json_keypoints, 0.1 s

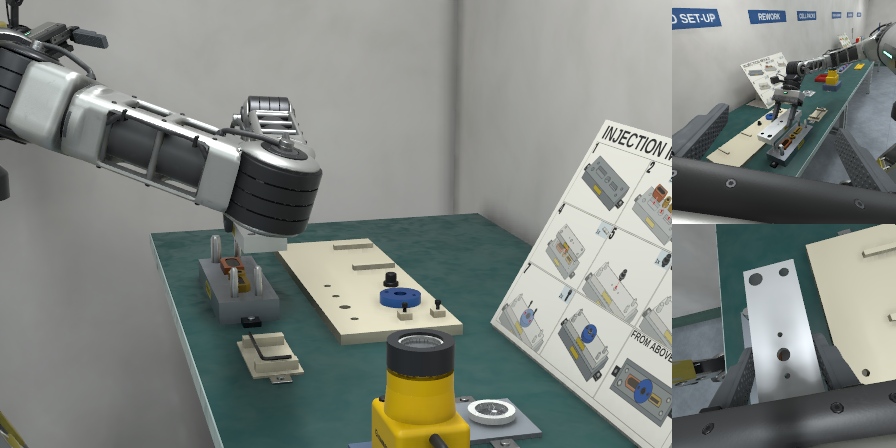R 406 -38 108, 18 62 -77, 96 -27 0, 58. L 253 289 318, 34 -94 -7, -89 -29 -35, 110. Base. Camera -229 -1406 471, 48 85 -24, 87 -49 0
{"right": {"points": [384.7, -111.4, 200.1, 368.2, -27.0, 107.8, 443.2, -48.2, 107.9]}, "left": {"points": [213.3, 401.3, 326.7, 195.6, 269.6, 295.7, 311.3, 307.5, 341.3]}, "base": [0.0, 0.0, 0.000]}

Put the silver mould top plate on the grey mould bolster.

{"right": {"points": [359.1, -117.0, 191.0, 347.1, -33.8, 99.0, 412.1, -51.9, 98.9]}, "left": {"points": [212.9, 401.4, 326.7, 195.3, 269.7, 295.5, 311.0, 307.6, 341.1]}}
